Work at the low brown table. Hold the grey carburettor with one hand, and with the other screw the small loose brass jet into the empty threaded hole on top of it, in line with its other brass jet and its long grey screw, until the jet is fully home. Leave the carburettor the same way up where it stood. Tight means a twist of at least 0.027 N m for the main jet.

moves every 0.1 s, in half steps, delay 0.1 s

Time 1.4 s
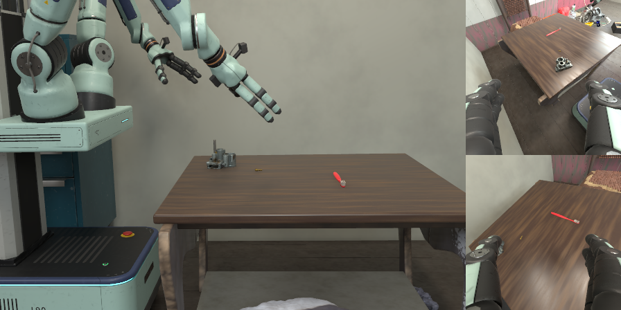C510 R515527617553566553550526418152t500408677i515590678m485590678e423412570 L450515771561566456440502420152t500592677i515409678m485409678e379399755

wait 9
L501500497
R498502501493494498500t500504500i500497500m500497500 L508504488508506499500t500496500i500504500m500504500
R494502502485486495500t500507500i500493500m500493500 L518510476516514496500t500493500i500508500m500508500
R493504505477478492500t500510500i500490500m500490500 L530516461526522494500t500490500i500510500m500510500
R491506505473472491500t500510500i500489500m500489500 L538520449531528492500t500489500i500510500m500510500
R489508504470470490500t500509500i500490500m500490500 L542522443536532493500t500491500i500510500m500510500
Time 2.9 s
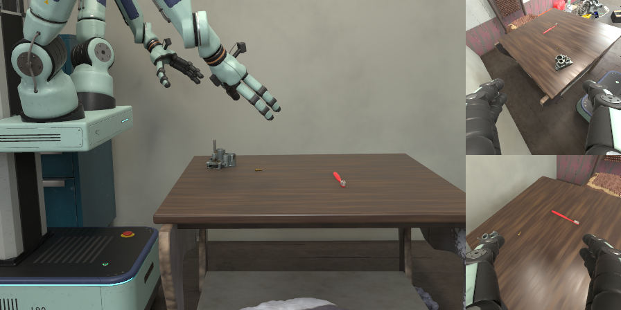C510 R514528617550569552558517420145t500415677i515583679m485583679e423412572 L453517767559569458433511426145t500585677i515417678m485417678e379398754

R489508504470468490500t500507500i500490500m500490500 L542522443534534493500t500493500i500511500m500511500
R488506507471466492500t500506499i500490499m500490499 L542522443534534493500t500494500i500511500m500511500
R490506506471466492500t500506499i500491499m500491499 L544522442534534493500t500494500i500511500m500511500
R490508506471466492500t500506500i500496500m500496500 L544522442532536494500t500493500i500511500m500511500
R490508506472466494500t500501500 L542522443532536494500t500493500i500511500m500511500
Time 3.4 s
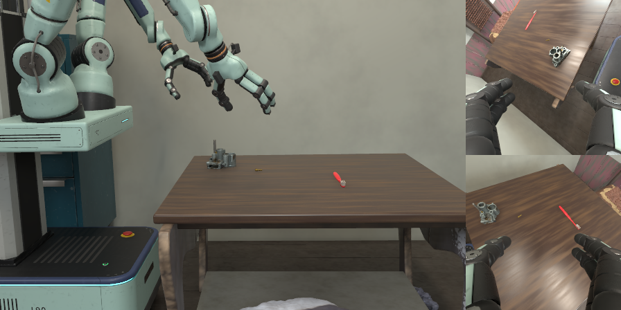C510 R511530619542579545581490442115t500428676i515566678m485566678e423409578 L466524751551578464416536461114t500572677i515435678m485435678e382399754

R488508509474464495500t500505502i500492501m500492501 L542524443530538495500t500492500i500511500m500511500
R488506507474464495500t500498500i500498500m500498500 L542522443531538497500t500492500i500511500m500511500
R489508504476464494500t500502500 L542522443529538497500t500491500i500512498m500512498
R490506506477464496500t500502500i500501500m500501500 L541520445526536496500t500491500i500512493m500512493
R491506505480466497500t500512500i500493500m500493500 L537518451523534498500t500491499i500512488m500512488
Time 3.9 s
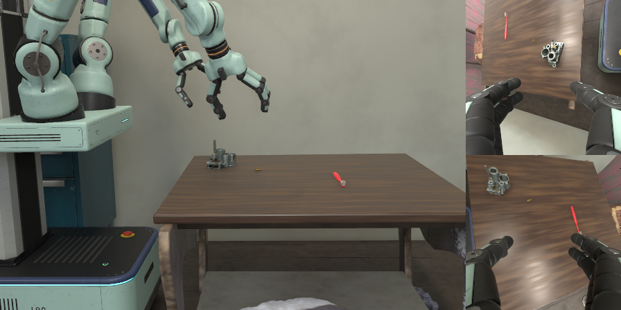C510 R508532620534586539593476472110t500430677i515563678m485563678e424408584 L475530737542585469410544498089t500561677i515450678m485450678e391400757

R493506505482470498500t500503500i500501500m500501500 L533516457521530498500t500491500i500511485m500511485
R493506505484474498500t500500499 L532514460518528497500t500491497i500510488m500510488
R493506505484474498500 L532516460518528497500t500490492i500509493m500509493
R491504505485472499500 L530516461517530500500t500489488i500510498m500510498e554508485
R491506505485470499500 L533518457518532502500t500490484i500510499m500510499e557510480
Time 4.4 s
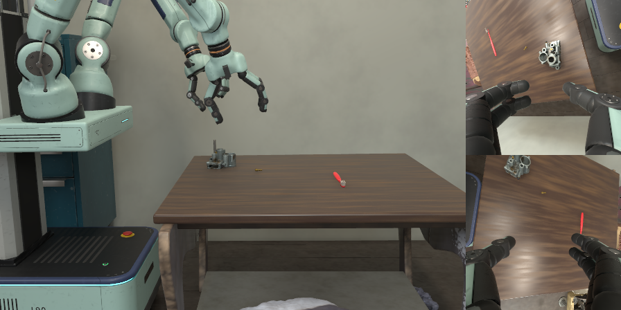C510 R506533621526591533596472502106t500435677i515563678m485563678e425408589 L484534726536589474415543531056t500546674i515468661m485468661e405403757

R491506505485466499500 L536520454520534501500t500490489i500511500m500511500e563510469
R490508506482462498500 L539522446522538500500t500491494i500505500m500505500e567512457
R489506504483460500500 L542522443522542500500t500492498i500505500m500505500e569514452
R490508506483460500500 L542522443522544502500t500493500i500503500m500503500e571518451
R490508506484458502500 L543522445520544503500t500495500e569520452
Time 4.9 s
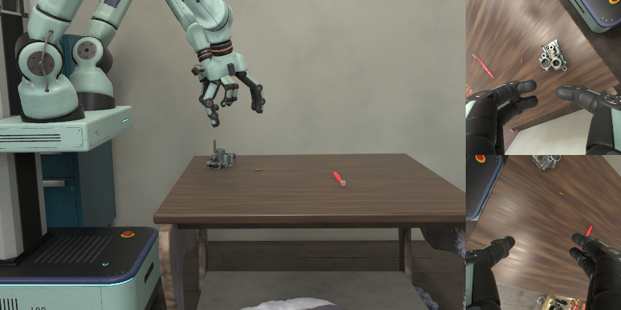C510 R503535622518595527590473536108t500434676i515564678m485564678e427408593 L493540713528594480431534564029t500531658i515480660m485480660e421406748

R490508508484458502500 L544524442520544503500t500494500e567526452
R490506508486458501500 L544526442519544504500t500494500e566530455
R488508507486458503500 L542528443517544504500t500494500e564534456
R490508506487456505500 L541532445515546505500t500499500
R490508506487456505500 L538538449515546505500t500499499i500502499m500502499
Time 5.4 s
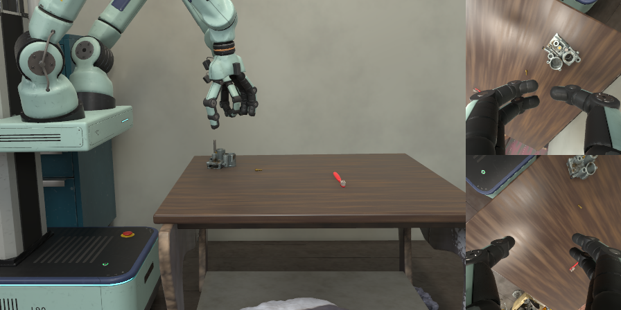C510 R500537624508598518569482570108t500434676i515564678m485564678e430410597 L504547699517598487462519590017t500522659i515482660m485482660e439413736

R490508506488458507500 L538544453515546505500t500499500i500501500m500501500
R490508506490458506500 L535550456513546506500t500498499
R490508506492456507500 L530558461512546508500t500496499i500502499m500502499
R490508506492456507500e516510519 L524562467512546508500t500498500i500499500m500499500
R490508506492458507500e517512521 L520566473510546509500t500499501
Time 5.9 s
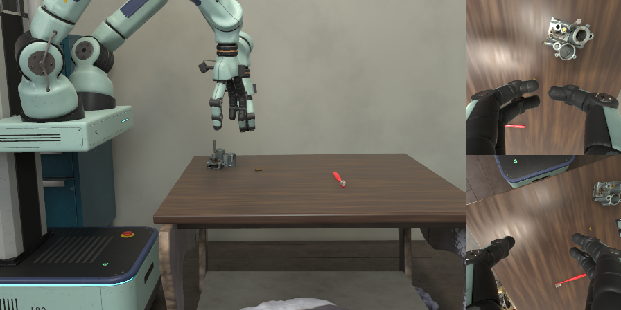C510 R497539625497600510537492592108t500434676i515564678m485564678e434412600 L513559687507600494502505600014t500520658i515483660m485483660e456427726

R488508509493458509500 L517568478509542507500
R491508505493462509500 L516568481506530504500
R493506503495470508500 L514564482503516501500
R494504502498478505500 L510552487
R496502501500486504500 L507536491500500500500
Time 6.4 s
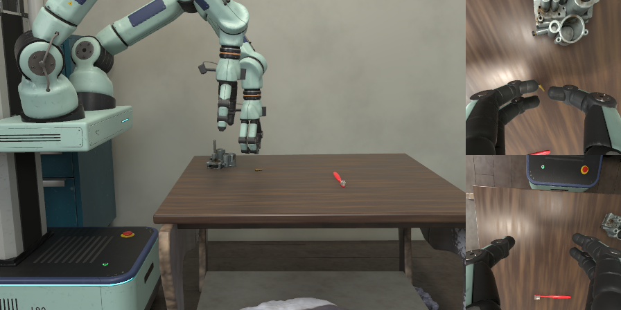C510 R495541626488599501504499600108t500434676i515564678m485564678e438415604 L518576681500600500532500595014t500519659i515483660m485483660e468444719

R496500501499492503500 L504518494
R499500503 L501506497
hold
hold
L500500500
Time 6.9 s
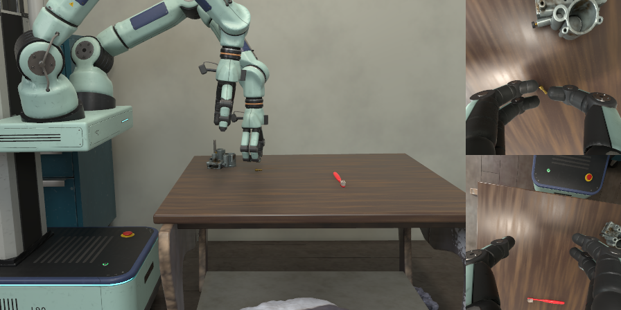C510 R494542627486599499496500600108t500434676i515564678m485564678e439416605 L519581680500600500532500595014t500519659i515483660m485483660e470448717

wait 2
L500504500
L497508499500502500500
L497514499500504500500
L495520498500504500500
L497526497500504500500
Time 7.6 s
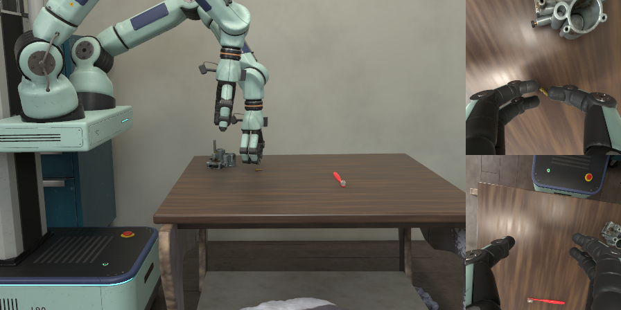C510 R494542627486599499496500600108t500434676i515564678m485564678e439416605 L518583680500600500534500594014t500519659i515483660m485483660e470449717

L497526497
L497522499
L500516500
L502510499
hold
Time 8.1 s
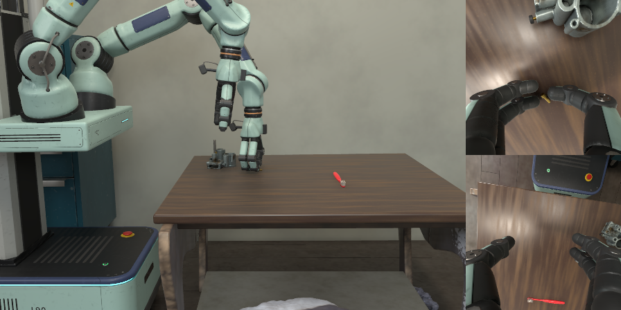C510 R494542627486599499496500600108t500434676i515564678m485564678e439416605 L518589679500600500535500594014t500519659i515483660m485483660e472452716

hold
L498500501
L498502501
L500504500
L500506500
L500500500
hold
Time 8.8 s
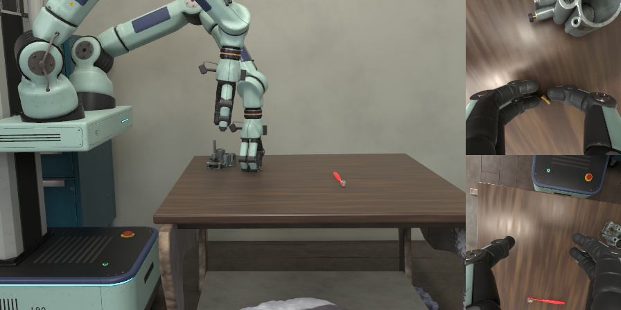C510 R494542627486599499496500600108t500434676i515564678m485564678e439416605 L518590679500600500535500594013t500519658i515483660m485483660e472453715

Lt500501500
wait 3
L502500499500498500500t500499500i500501500m500501500
L503502497500496500500t500495500i500504500m500504500
hold
Li500504500m500504500
Lt500497500i500504500m500504500
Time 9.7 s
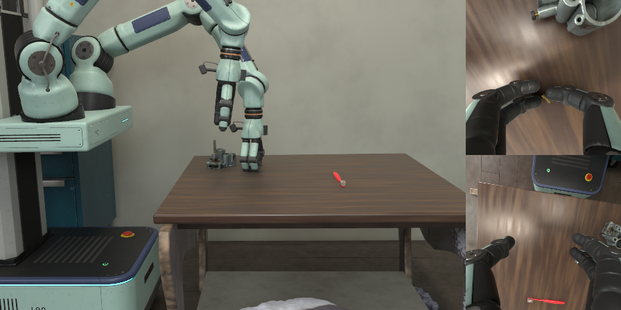C510 R494542627486599499496500600108t500434676i515564678m485564678e439416605 L518590679500600500533500594007t500515658i515486660m485486660e472453715

Lt500497500i500504500m500504500
Lt500497501i500504501m500504501
Lt500497501i500504501m500504501
Lt500496500i500504500m500504500
Lt500500499i500500499m500500499
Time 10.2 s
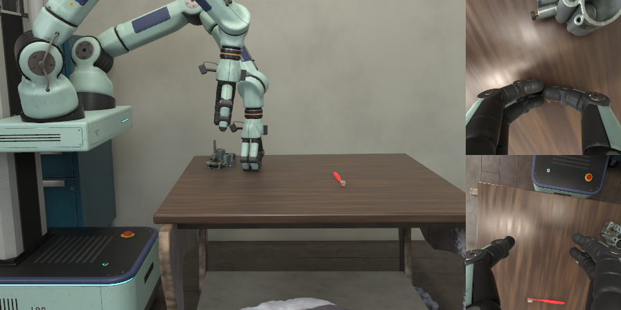C510 R494542627486599499496500600108t500434676i515564678m485564678e439416605 L518589679500600500533500594000t500511659i515491660m485491660e472453715

Lt500499498i500500499m500501499
L500496500i500500499m500502498
L500480500t500498499i500501499
L500458500497500499500m500502499
L500440500496498500500i500501500
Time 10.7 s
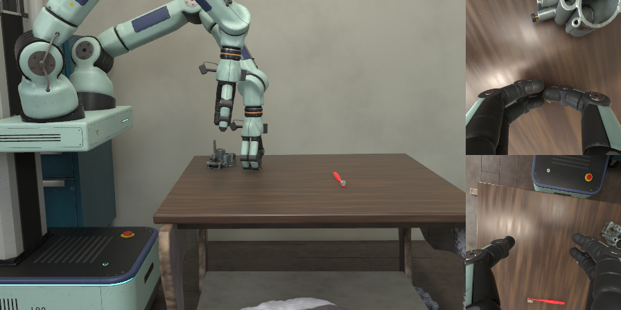C510 R494542627486599499496500600108t500434676i515564678m485564678e439416605 L518587679500600500533500594000t500511658i515492659m485491659e472452715

L500424506490492502500
L499410513482486503500
R500500511500496500500 L497410537476482505500
R500502528500486500500 L492426568472480506500
R501504553499474498500 L491452592471480507500e460480623
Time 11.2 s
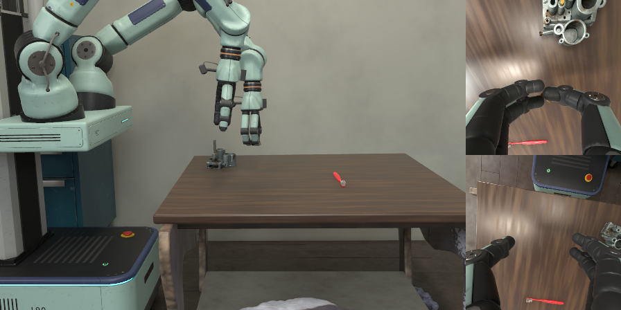C510 R494542628486599499494500600108t500434676i515564678m485564678e439416605 L517567683499599487524513596000t500511658i515493659m485491659e465440729

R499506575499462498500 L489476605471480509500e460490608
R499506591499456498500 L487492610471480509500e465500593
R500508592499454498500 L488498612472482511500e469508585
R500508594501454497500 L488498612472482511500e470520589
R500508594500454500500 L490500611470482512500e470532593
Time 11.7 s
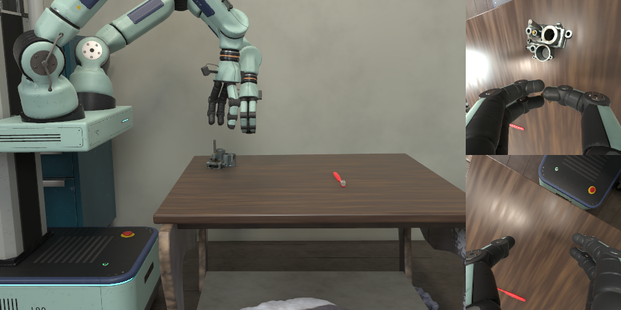C510 R494543648489599494460501591108t500434676i515564678m485564678e442419615 L514561710497593462505538592000t500511658i515493659m485491659e455437755

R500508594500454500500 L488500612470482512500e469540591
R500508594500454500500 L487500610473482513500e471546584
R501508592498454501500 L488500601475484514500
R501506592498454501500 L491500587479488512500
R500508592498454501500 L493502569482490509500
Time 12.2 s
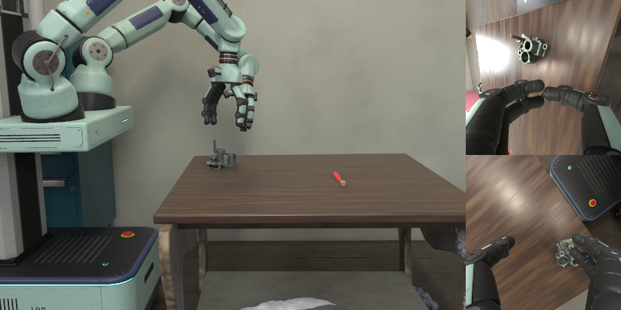C510 R494545673491599488426501567108t500434676i515564678m485564678e445426630 L511561737495581441486558580000t500511658i515493659m485491659e447446777

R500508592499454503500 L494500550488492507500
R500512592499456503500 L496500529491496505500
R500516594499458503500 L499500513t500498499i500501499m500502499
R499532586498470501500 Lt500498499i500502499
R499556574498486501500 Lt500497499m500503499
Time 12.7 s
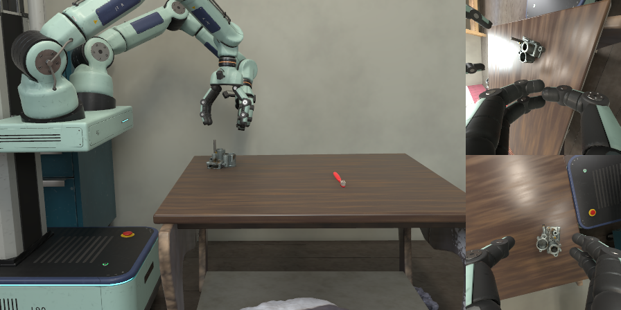C510 R494548697494599484406500533108t500434676i515564678m485564678e447437646 L510561746494575434480564574000t500509657i515493659m485493658e445453784

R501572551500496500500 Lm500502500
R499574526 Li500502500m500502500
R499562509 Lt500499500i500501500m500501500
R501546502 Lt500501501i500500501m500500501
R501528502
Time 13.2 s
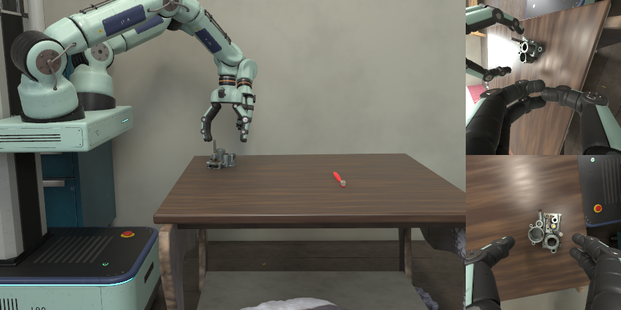C510 R494566706494598483405500530108t500434676i515564678m485564678e450453658 L510561746494575434480564575000t500508657i515494659m485494659e445453784

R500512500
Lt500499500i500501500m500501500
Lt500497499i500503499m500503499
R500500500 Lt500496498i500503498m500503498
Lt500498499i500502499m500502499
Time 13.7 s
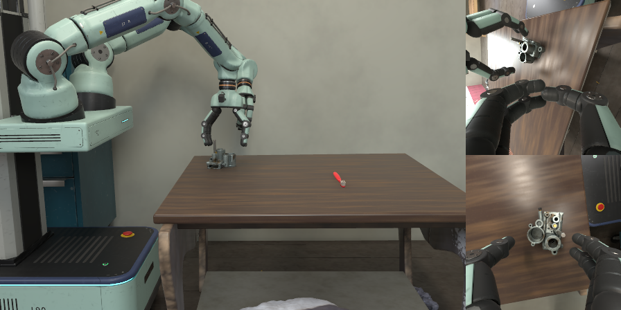C510 R494568706495598483405500530108t500434676i515564678m485564678e451454658 L510561746494575434480564575000t500508658i515494659m485494659e445453784

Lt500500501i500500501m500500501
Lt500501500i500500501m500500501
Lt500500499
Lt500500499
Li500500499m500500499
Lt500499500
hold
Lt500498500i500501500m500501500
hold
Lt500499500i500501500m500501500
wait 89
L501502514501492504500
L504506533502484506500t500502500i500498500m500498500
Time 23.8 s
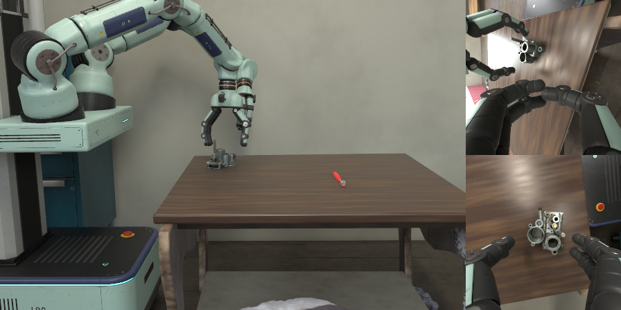C510 R494568706495598483405500530108t500434676i515564678m485564678e451454658 L510561746494575434480564574000t500508658i515494660m485494660e445453784

L505508556502474510500t500507500i500493500m500493500
L506510571502468512500t500510501i500489500m500489500
L507512579503464514500t500509500i500490500m500490500
L509514578501464514500
L508522576501462514500
